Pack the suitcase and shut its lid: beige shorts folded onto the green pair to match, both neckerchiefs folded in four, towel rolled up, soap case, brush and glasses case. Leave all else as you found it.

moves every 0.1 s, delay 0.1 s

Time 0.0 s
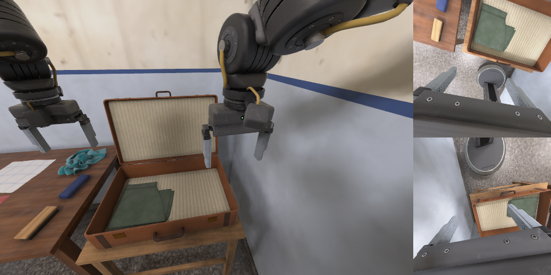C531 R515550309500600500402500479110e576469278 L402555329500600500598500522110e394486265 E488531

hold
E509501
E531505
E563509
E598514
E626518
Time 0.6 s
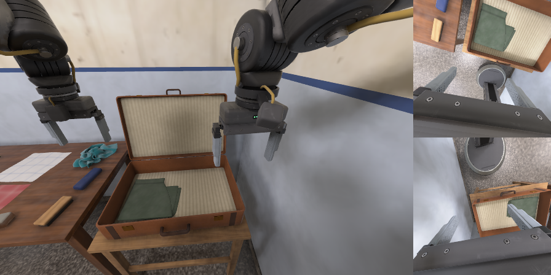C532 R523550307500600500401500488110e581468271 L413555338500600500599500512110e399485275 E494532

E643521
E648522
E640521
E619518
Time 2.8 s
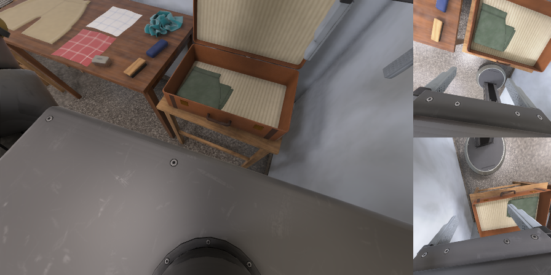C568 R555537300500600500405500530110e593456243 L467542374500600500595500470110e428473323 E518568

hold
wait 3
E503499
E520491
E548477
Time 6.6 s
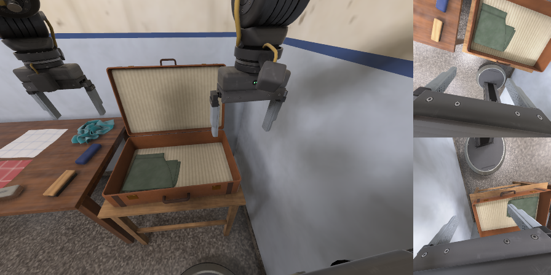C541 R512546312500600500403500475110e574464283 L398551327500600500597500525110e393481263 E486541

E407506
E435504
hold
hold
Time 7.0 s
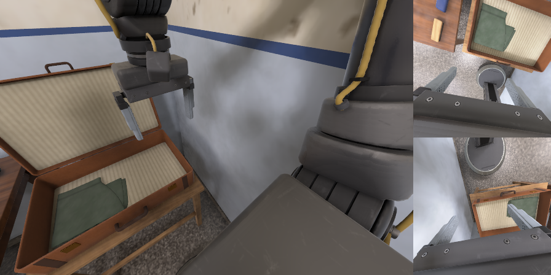C543 R475545309500600500423500436110e543464310 L366550274500600500576500564110e388481214 E460543

hold
hold
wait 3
B500500501
B500500505
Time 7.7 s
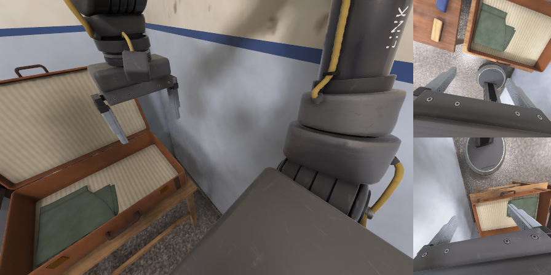C543 R470545307500600500427500431110e538464312 L363550266500600500573500569110e389481208 E457543

B500500513
B500500522
L499500498 B500500530
B500500537
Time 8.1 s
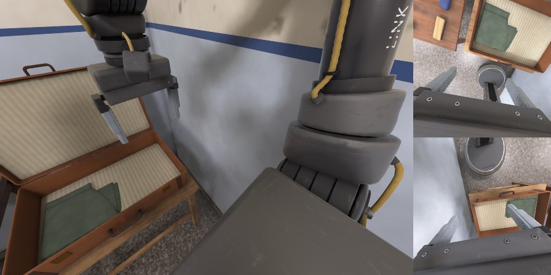C543 R470545307500600500427500431110e538464312 L363550266500600500573500569110e389481207 E457543

R499500499 B500500545
B500500551
L500500499 B500500558
B500500564
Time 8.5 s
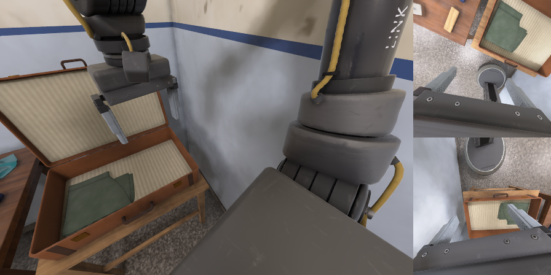C543 R470545307500600500427500431110e538464312 L363550266500600500573500569110e389481207 E457543

B500500570
R499499499 B500500574
B500500578
B500500581
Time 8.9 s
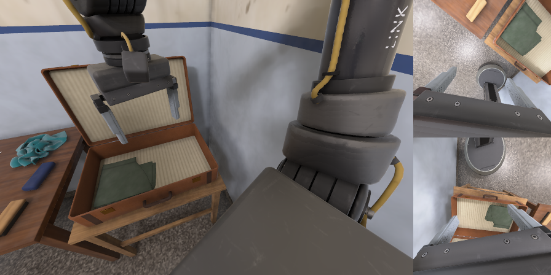C543 R470545307500600500427500431110e538464312 L363550266500600500573500569110e389481207 E457543

L500499499 B500500585
R500500499 B500500586
B500500587
B500500587
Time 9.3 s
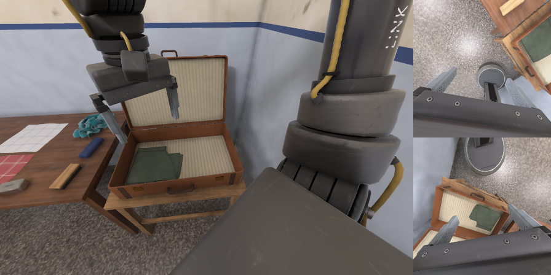C543 R470545307500600500427500431110e538464312 L363550265500600500573500569110e389481207 E457543

B500500585
L501500500 B500500584
B500500583
B500500580
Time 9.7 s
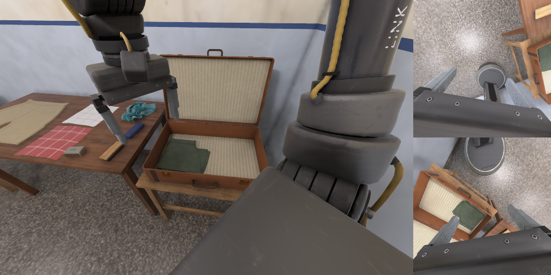C543 R470545307500600500427500431110e538464312 L363550266500600500573500569110e389481207 E457543

B500500575
B500500572
B500500565
B500500560
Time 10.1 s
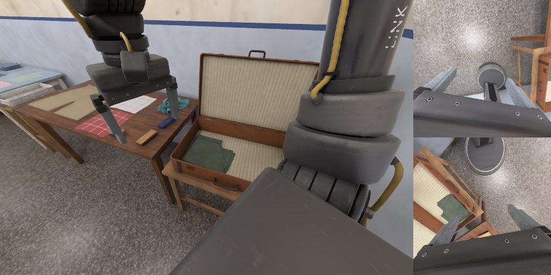C543 R470545307500600500427500431110e538464312 L363550266500600500573500569110e389481207 E457543

L501499501 B500500553
B500500547
R501500500 L501500501 B500500540
B500500532
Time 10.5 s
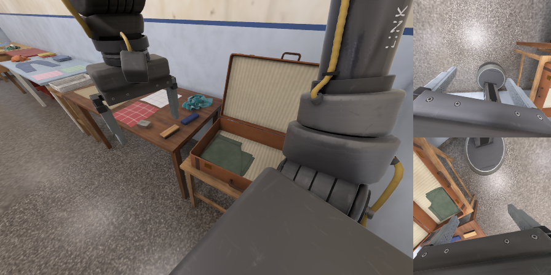C543 R470545307500600500427500431110e538464312 L363550266500600500573500569110e389481207 E457543

R502500501 B500500524
B500500515
L501500502 B500500507
B502500502
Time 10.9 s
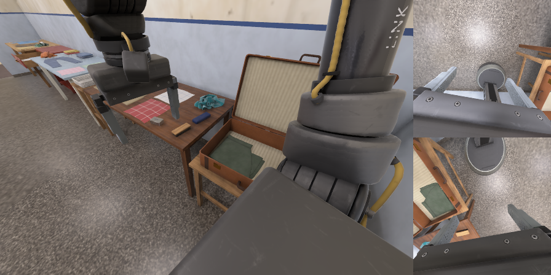C543 R470545307500600500427500431110e538464313 L363550266500600500573500569110e389481207 E457543

B508500500
B515500499
B521500499
B527500499
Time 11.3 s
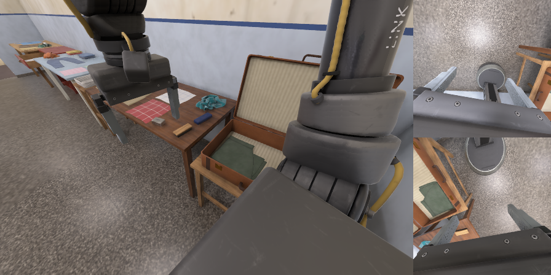C543 R470545307500600500427500431110e538464313 L363550266500600500573500569110e388481208 E457543

B534500500
B540500500
B545500499
B551500499
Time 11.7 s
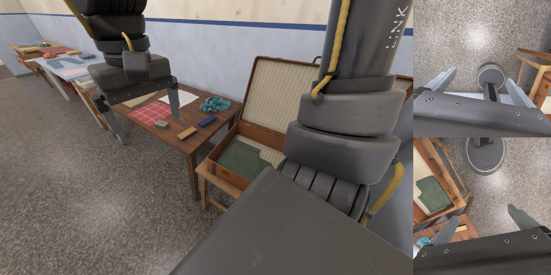C543 R470545307500600500427500431110e538464313 L363550266500600500573500569110e389481208 E457543

B557500499
B560500500
B565500499
B567500500
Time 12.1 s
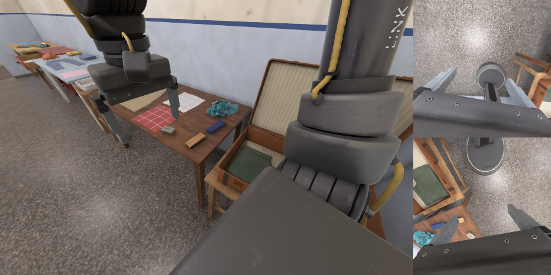C543 R470545307500600500427500431110e538464313 L363550266500600500573500569110e389481208 E457543

B571500499
B573500499
B575500499
B576500499
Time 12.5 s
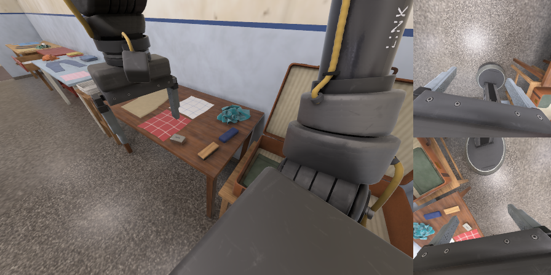C543 R470545307500600500427500431110e538464313 L363550266500600500573500569110e389481208 E457543

B576500499
B576500499
B577500500
B574500500
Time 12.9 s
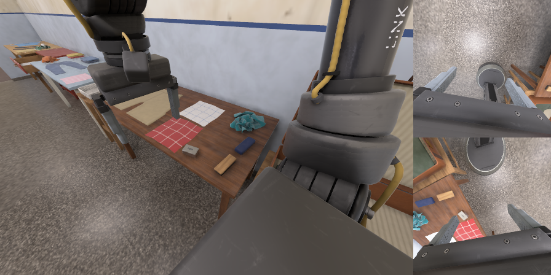C543 R470545307500600500427500431110e538464313 L363550266500600500573500569110e389481208 E457543

B573500499
B571500499
B567500499
B564500500
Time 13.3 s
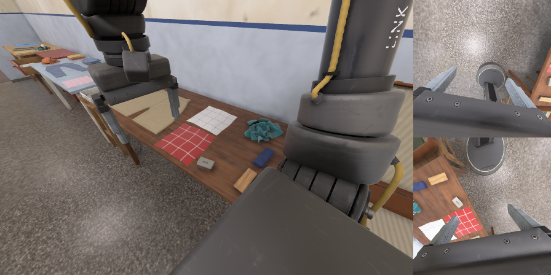C543 R470545307500600500427500431110e539464312 L363550266500600500573500569110e389481208 E457543

L501499499 B559500500
B555500500
B550500499
B545500499
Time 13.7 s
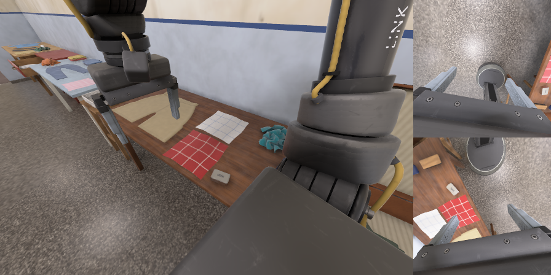C543 R470545307500600500427500431110e539464312 L363550266500600500573500569110e389481207 E457543

B539500499
B533500500
B526500500
B520500500
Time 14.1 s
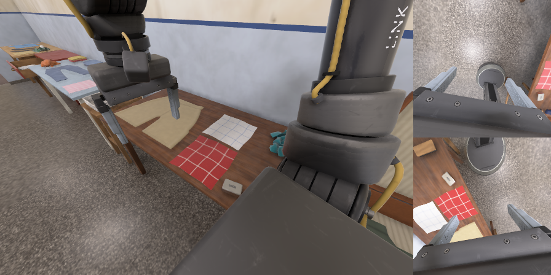C544 R470545307500600500427500431110e539464312 L363550266500600500573500569110e389481207 E457543

B514500500
hold
hold
hold
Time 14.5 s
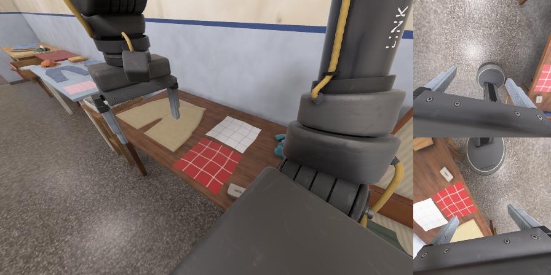C544 R470545307500600500427500431110e539464312 L363550266500600500573500569110e390481207 E457543

hold
hold
hold
B500500498
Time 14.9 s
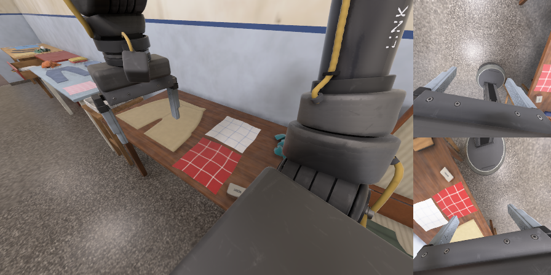C543 R470545307500600500427500431110e538464313 L363550266500600500573500569110e389481208 E457543

B500500489
B500500477
B500500473
B500500482
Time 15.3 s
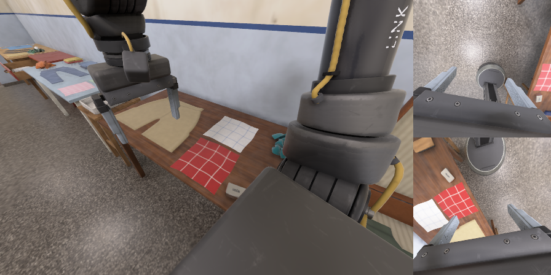C543 R470545307500600500427500431110e539464313 L363550266500600500573500569110e389481208 E457543

B503500494
B508500500
B515500501
B522500501
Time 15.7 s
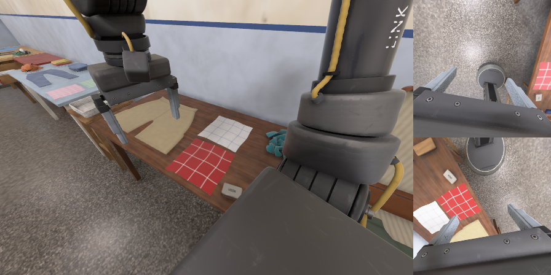C543 R470545307500600500427500431110e538464313 L363550266500600500573500569110e388481208 E457543

B530500501
B537500501
B543500500
B548500501
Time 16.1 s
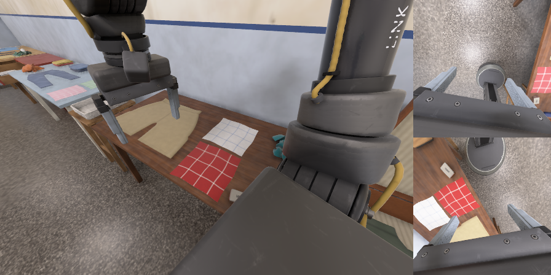C543 R470545307500600500427500431110e538464313 L363550266500600500573500569110e389481208 E457543

B554500501
B559500501
B564500500
B567500501
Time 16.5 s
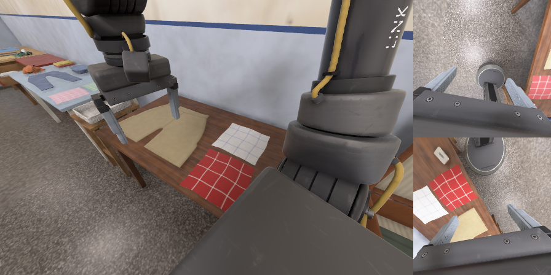C543 R470545307500600500427500431110e538464313 L363550266500600500573500569110e389481208 E457543

B571500501
B573500501
B574500501
B575500501
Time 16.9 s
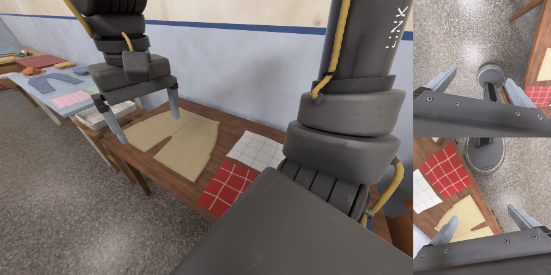C543 R470545307500600500427500431110e538464312 L363550266500600500573500569110e389481208 E457543

B575500501
B576500501
B574500501
B573500501
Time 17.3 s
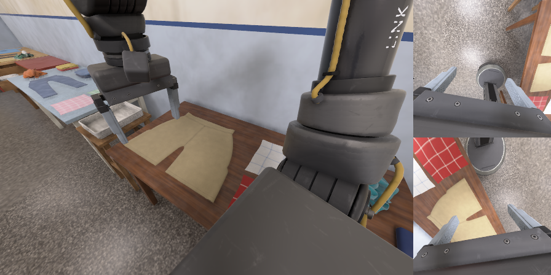C543 R470545307500600500427500431110e538464312 L363550266500600500573500569110e389481208 E457543

B571500501
B568500502
B563500501
B559500501
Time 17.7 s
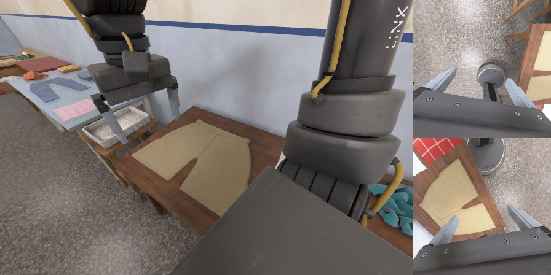C543 R470545307500600500427500431110e539464312 L363550266500600500573500569110e389481207 E457543

B554500501
B549500501
B543500501
B537500500
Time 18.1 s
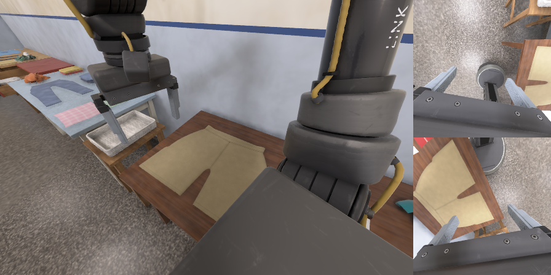C543 R470545307500600500427500431110e538464312 L363550266500600500573500569110e389481208 E457543

B531500500
B524500500
B516500500
B509500500
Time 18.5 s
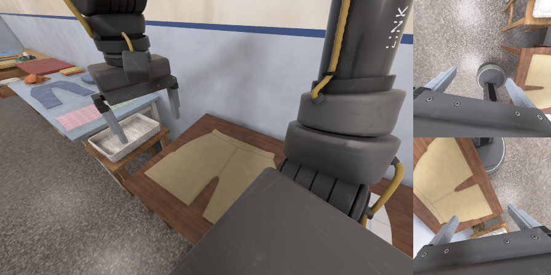C544 R470545307500600500427500431110e539464312 L363550266500600500573500569110e390481207 E457543

hold
hold
hold
B500500490
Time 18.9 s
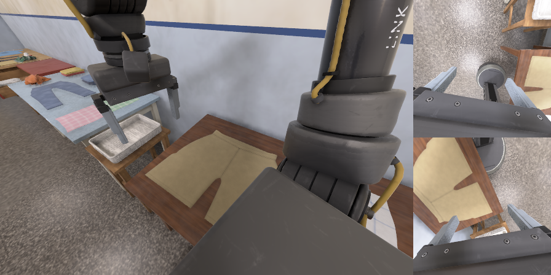C543 R470545307500600500427500431110e538464313 L363550266500600500573500569110e389481208 E457543

B500500474
L500500502 B500500460
L502499503 B500500460
R503500501 B500500471
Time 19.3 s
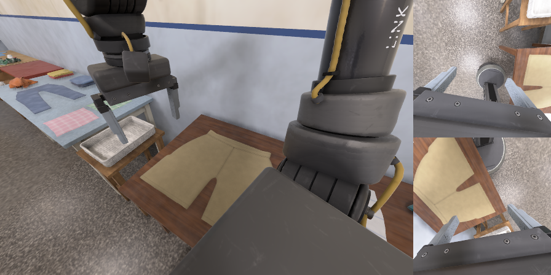C543 R470545307500600500427500431110e539464313 L363550266500600500573500569110e390481208 E457543

L501500499
R498499498 L498501496
hold
hold
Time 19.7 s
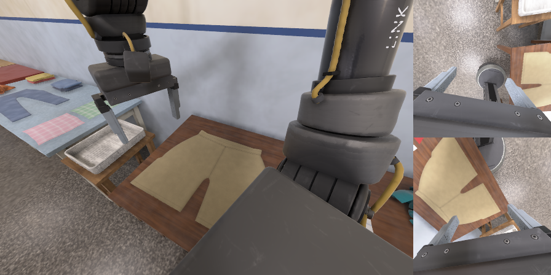C543 R470545307500600500427500431110e538464312 L363550266500600500573500569110e389481208 E457543

hold
hold
R503501506500505500500e501504508 L503501502500502500500
R505502512500512500496e502508518 L505504503500504500496
